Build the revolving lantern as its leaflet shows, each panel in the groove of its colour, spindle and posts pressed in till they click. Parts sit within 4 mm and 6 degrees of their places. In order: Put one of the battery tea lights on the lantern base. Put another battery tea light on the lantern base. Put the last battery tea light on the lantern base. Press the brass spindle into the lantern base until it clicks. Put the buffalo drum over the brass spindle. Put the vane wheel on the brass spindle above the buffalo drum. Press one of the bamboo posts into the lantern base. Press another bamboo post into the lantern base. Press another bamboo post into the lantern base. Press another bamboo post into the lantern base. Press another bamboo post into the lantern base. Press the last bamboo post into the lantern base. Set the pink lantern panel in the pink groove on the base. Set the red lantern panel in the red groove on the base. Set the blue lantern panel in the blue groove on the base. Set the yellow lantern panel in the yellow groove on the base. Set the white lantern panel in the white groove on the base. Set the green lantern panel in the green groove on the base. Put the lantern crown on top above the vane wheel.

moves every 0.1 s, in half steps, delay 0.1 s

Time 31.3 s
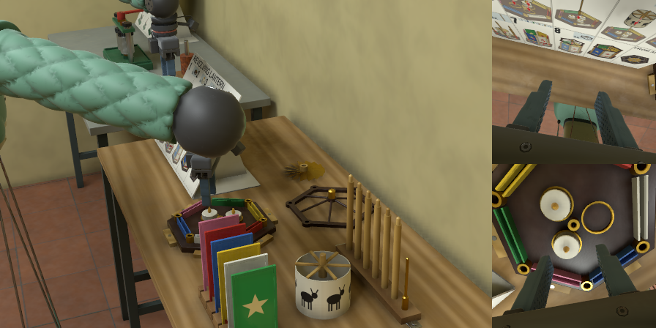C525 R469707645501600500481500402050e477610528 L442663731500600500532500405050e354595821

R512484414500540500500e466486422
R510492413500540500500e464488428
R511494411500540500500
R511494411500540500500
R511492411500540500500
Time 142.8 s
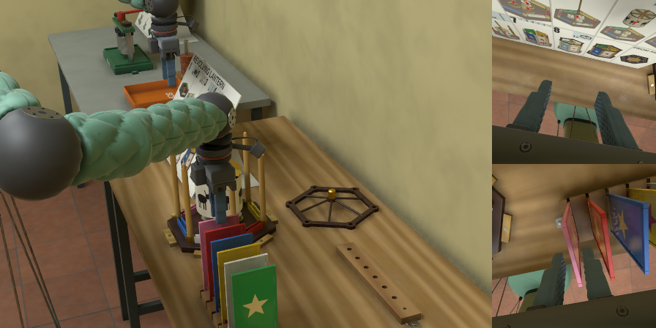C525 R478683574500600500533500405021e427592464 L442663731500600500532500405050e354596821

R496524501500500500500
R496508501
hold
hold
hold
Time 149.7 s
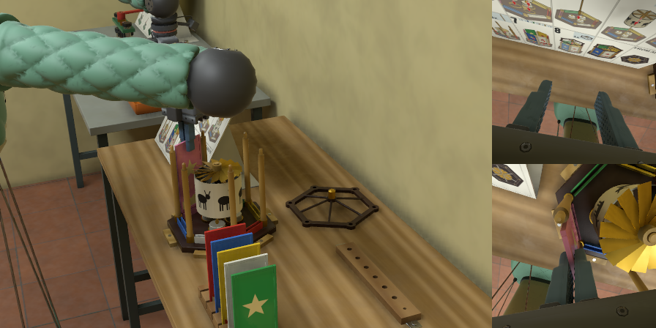C525 R458681659500600500576500435004e482597539 L442663731500600500532500405050e354596821

R499510497
R499510497
R499510497
R499510497
R497506497
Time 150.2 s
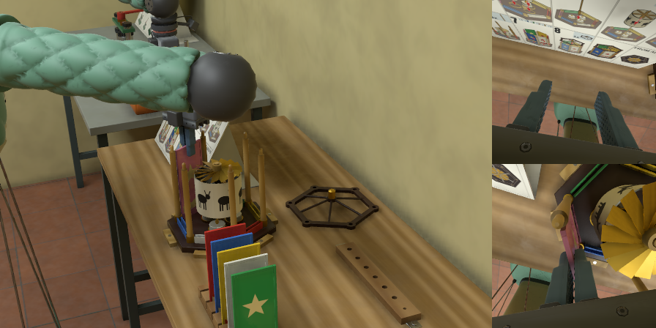C525 R458685659500600500576500435004e482599539 L442663731500600500532500405050e354596821

R497502497
hold
hold
R499500497500500500510
R499500496500500500508
hold
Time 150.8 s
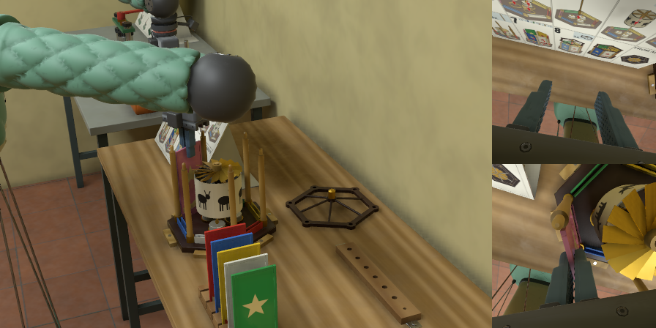C525 R458685659501600500576500435010e482600539 L442663731500600500532500405050e354596821

R499498497
R498488499
R499472497
R499450496
R500428494
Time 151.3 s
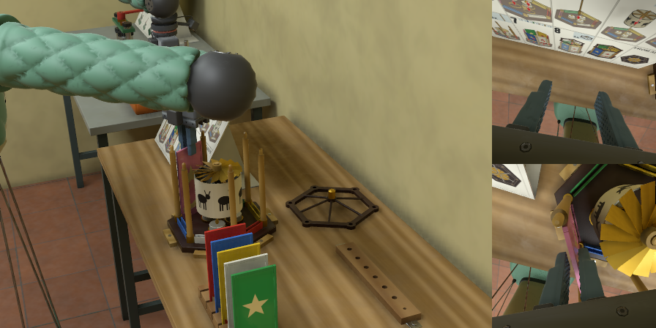C525 R458681659501600500576500435012e482597539 L442663731500600500532500405050e354596821

R503420478500502500500e495458475
R510436449499508502500e484466445
R519460420500514500509e470478413
R524484396500516500500e457490395
R527494387500518500500e448494390
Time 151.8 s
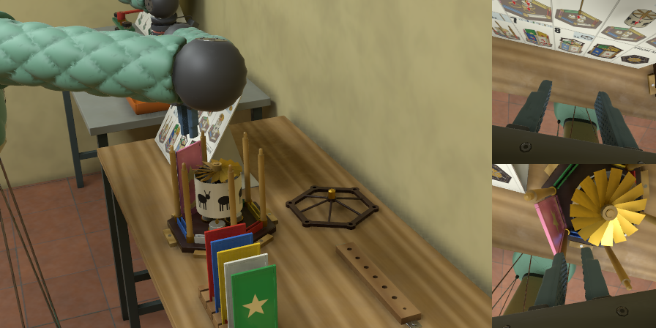C525 R461668647501600500571500430021e478590527 L442663731500600500532500405050e354596821

R526500382499518502500e440502385
R526502382499518502500e433504391
R525502386500518500500e430500396
R524502388498518499500
R528500385498518499500
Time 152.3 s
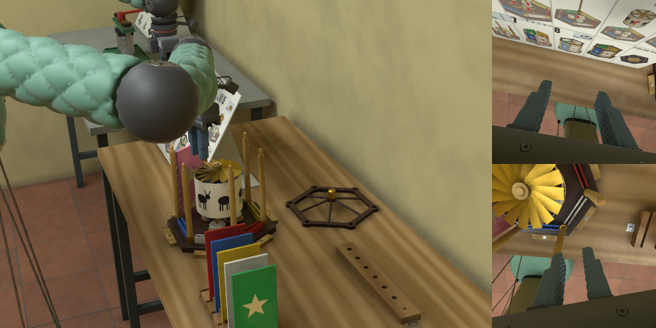C525 R469668615500600500558500418021e457589491 L442663731500600500532500405050e354596821

R529500386498518499500
R527502387500518500500
R528502385500518500500
R528500385500520500500
R525502386498520499500
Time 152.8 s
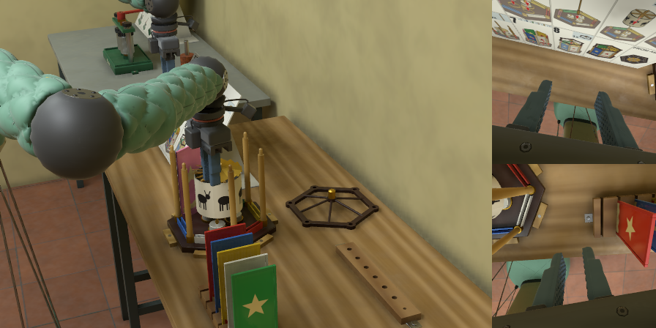C525 R477669585500600501543501410021e433590468 L442663731500600500532500405050e354596821

R524510390498518499500
R522526410498514499500
R515548440498510499500
R508560469
R501558490e517506507
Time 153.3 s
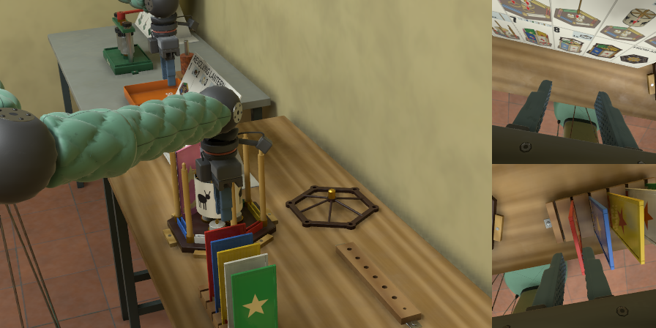C525 R481677565500600500533500406021e419590460 L442662731500600500532500405050e354596821

R499548497e521506513
R497532501e520502510
R496516501
R496504501
R496500501
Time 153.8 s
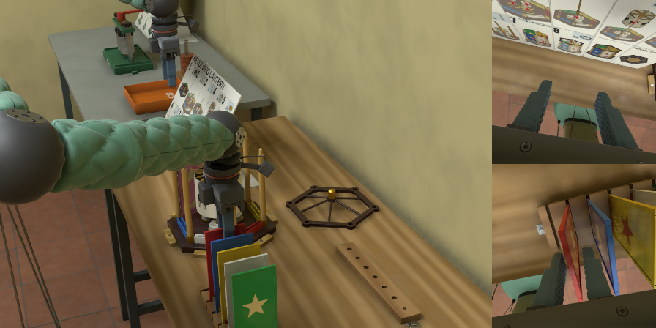C525 R482687564500600500533500406021e421591460 L442663731500600500532500405050e354596821

hold
hold
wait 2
R497496503
R496496505
hold
